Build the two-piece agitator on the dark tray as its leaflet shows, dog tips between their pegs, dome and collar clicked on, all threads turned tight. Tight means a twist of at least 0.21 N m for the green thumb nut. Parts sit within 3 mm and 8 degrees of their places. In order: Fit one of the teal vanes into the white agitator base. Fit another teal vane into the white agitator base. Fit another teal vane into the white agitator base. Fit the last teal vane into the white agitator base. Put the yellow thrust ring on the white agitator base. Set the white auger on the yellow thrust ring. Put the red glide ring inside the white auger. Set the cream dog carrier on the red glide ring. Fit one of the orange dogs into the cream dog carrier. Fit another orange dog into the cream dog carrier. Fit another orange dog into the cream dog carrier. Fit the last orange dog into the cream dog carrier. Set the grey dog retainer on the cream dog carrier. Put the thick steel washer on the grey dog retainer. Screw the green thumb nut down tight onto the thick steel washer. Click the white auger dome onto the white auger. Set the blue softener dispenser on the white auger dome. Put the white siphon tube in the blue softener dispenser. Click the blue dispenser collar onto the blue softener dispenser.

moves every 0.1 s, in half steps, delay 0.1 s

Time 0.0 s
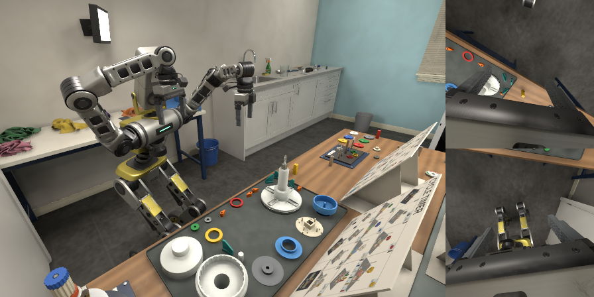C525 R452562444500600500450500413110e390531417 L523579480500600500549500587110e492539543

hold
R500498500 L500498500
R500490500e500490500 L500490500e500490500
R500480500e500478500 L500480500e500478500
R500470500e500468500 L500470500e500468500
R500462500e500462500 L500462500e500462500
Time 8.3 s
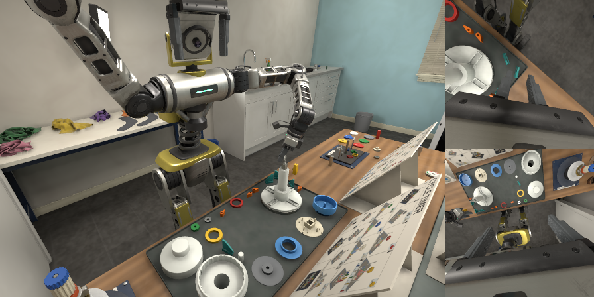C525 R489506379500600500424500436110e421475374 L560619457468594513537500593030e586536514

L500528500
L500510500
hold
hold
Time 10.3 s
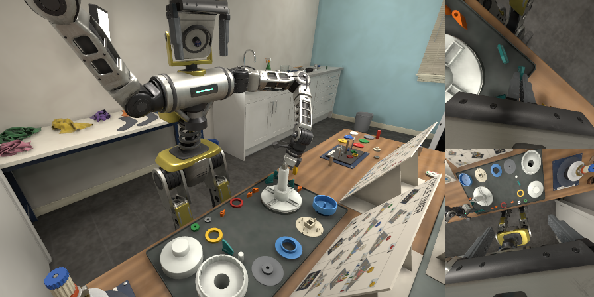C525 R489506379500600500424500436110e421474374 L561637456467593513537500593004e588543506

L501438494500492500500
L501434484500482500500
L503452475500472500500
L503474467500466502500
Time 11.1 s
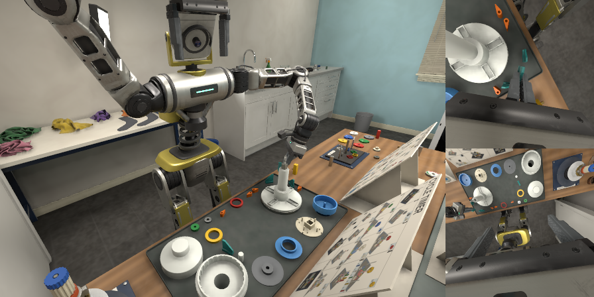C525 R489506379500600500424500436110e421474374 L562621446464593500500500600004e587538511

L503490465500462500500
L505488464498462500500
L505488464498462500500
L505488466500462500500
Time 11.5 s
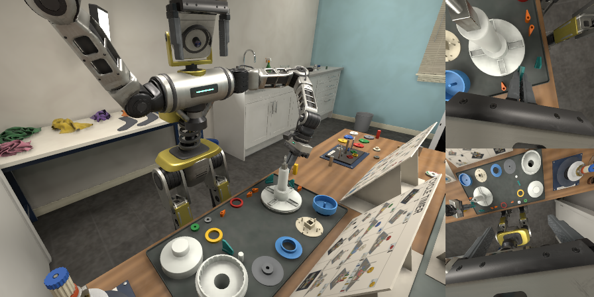C525 R489506379500600500424500436110e421474374 L563619439466593489471500596004e587538510

L505488464500462500500
L505492466500462500500
L505502468498464500500
L504516472498470500500
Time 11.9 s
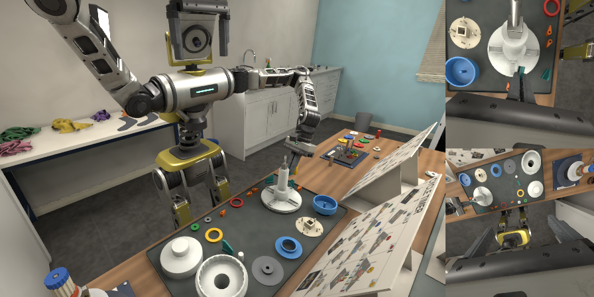C525 R489506379500600500424500436110e421474374 L564617431470593480445500584004e588537508

L503534483500482500500
L501546496e505506476
L502548500500498500500e504508481
L502540500
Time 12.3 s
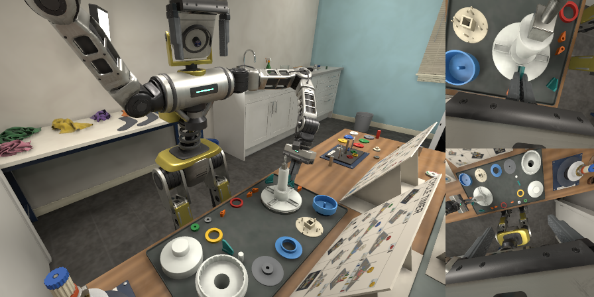C525 R489506379500600500424500436110e421474374 L564625428472593477436500577004e589539504

L500526502
hold
hold
hold
L500504500503500495500
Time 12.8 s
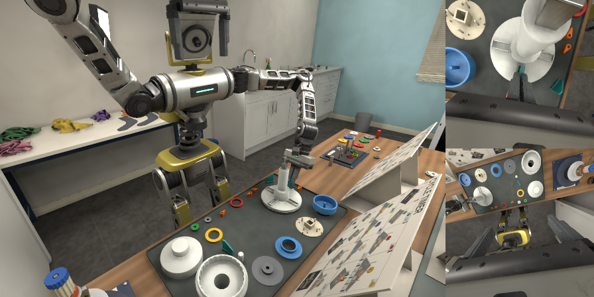C525 R489506379500600500424500436110e421474374 L565629428473593477436500577004e589541502

L500508500505500493500
L500510500505500495500
L500510500503500497500
L500510500
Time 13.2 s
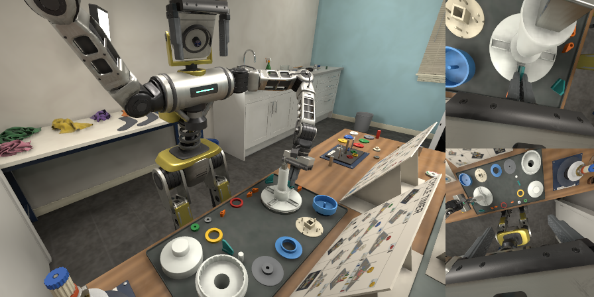C525 R489506379500600500424500436110e421474374 L565630428476595479436500577004e590541500

L500510500
L500512500
L498512500
L498514500
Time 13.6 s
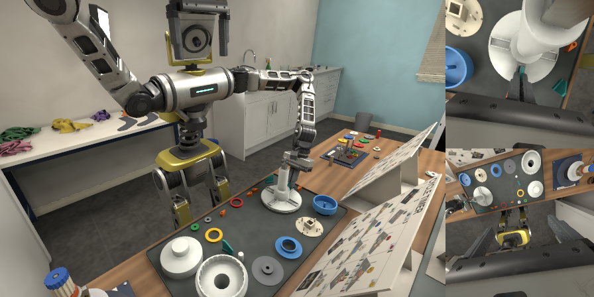C525 R489506379500600500424500436110e421474374 L565632428476595480436500576004e590541499

hold
hold
L498506500
L498498500
L498490500
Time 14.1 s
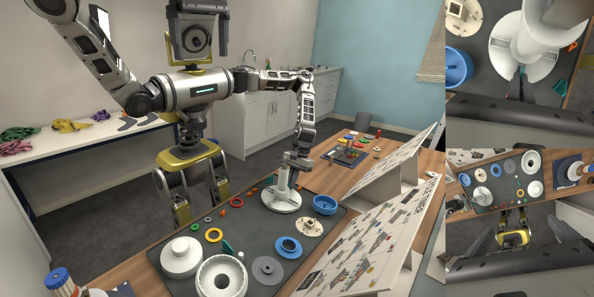C525 R489506379500600500424500436110e421474374 L565632428477595480436500576004e590542499

L500484500
L500488500
hold
hold
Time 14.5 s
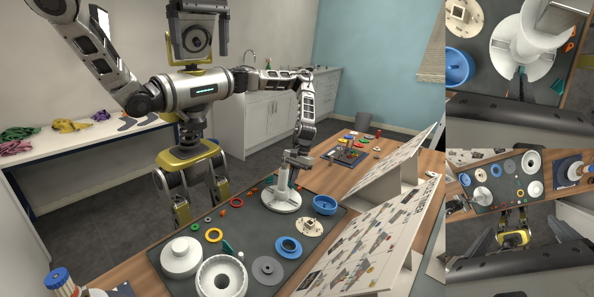C525 R489506379500600500424500436110e421474374 L564630428476595480436500577004e590541500

L502504500498500502500
L502510500497500505500
L502512500
L500512500
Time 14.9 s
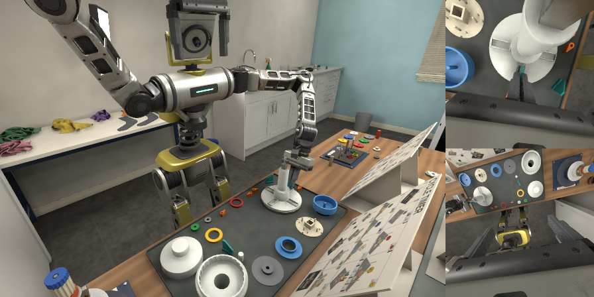C525 R489506379500600500424500436110e421474374 L565631428474594479436500577004e589541501

L498512498498500500500
L500514500
hold
L500504500
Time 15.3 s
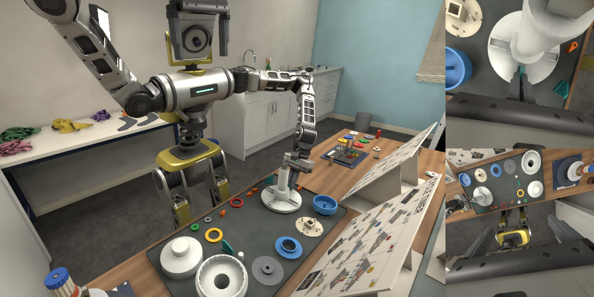C525 R489506379500600500424500436110e421474374 L565633428474594478436500577004e589543500

hold
hold
L500502500502500500516
hold
hold
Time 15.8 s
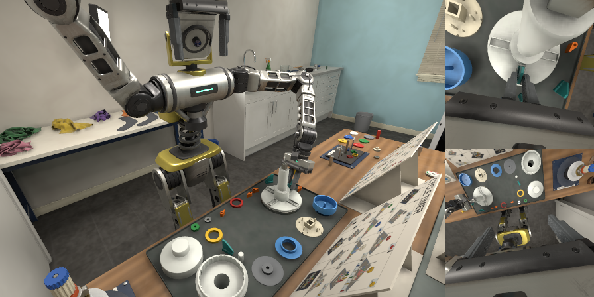C525 R489506379500600500424500436110e421474374 L565634428474594478436500576020e589543500

hold
L500496500
L500478500
L500458500500500500510
L500444502
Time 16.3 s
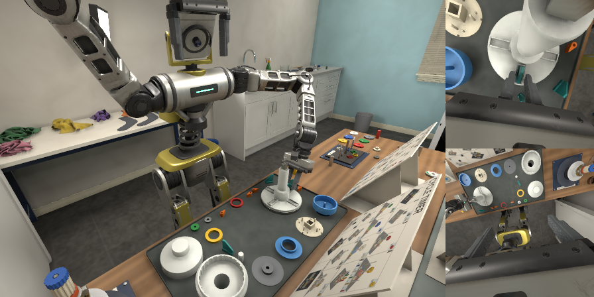C525 R489506379500600500424500436110e421474374 L565633428474594478436500577020e589542500

L497442505502502498500
L485462517506512491500e500478508
L474484532511522485500e502480491
L469498539514524481500e501492487
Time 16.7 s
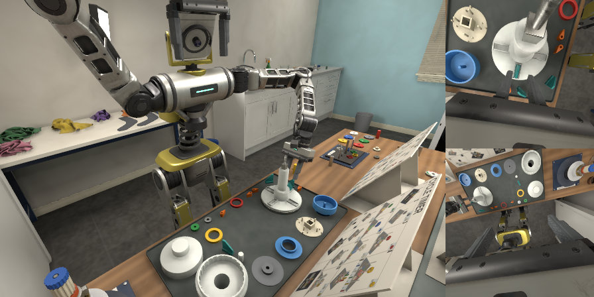C525 R489506379500600500424500436110e421474374 L563621430476595481439501579030e589538504

L468504540514524479500e503498485
L468506540512526479500
L469504539512526479500
L469504539511526477500
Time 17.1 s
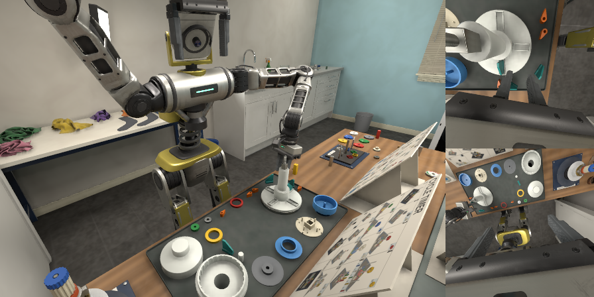C525 R489506379500600500424500436110e421474374 L557621437487599492452500588030e590536501

L469504539510526478500
L471506537508524478500
L474508532506522478500e501524467
L482520522505516485500e500532473
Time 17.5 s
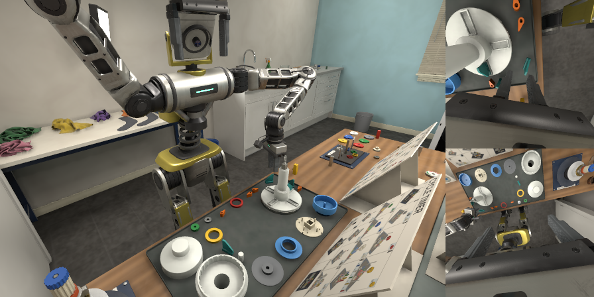C525 R489506379500600500424500436110e421474374 L550622447506600501473500596030e590538495

L490532512503508493500e500526482
L497524505502504498500
L498510500
L500502500500500500500
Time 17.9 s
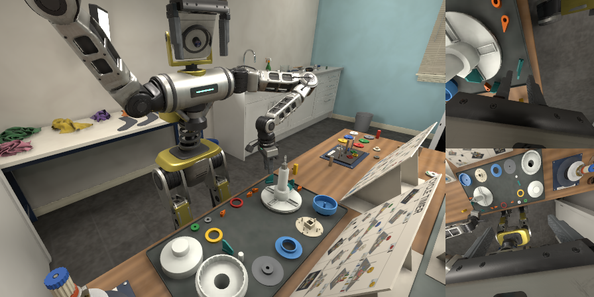C525 R489506379500600500424500436110e421474374 L548627450513599503481500598030e590543491

hold
L500502500
L498516500500498500500
L500530500500496500500
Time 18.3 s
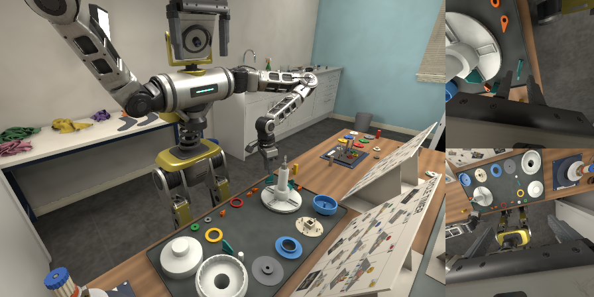C525 R489506379500600500424500436110e421474374 L547627450514599503481500598030e590543491

L500536498e498528500
L500536498e495534503
L500534500e494530501
L500532500e495522497
